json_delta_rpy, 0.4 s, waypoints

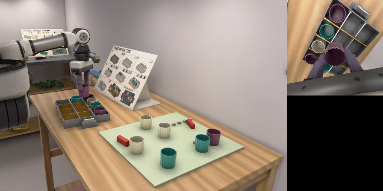R 585 397 138, 0 0 -100, -78 -62 0, 48. Base. Camera 218 -647 467, 53 79 -32, 84 -55 3

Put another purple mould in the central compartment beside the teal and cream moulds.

{"arm": {"position": {"x": -11.2, "y": 41.6, "z": -25.2}, "rotation": {"roll": 0.3, "pitch": 0.4, "yaw": -0.5}, "grip": 0.39}}
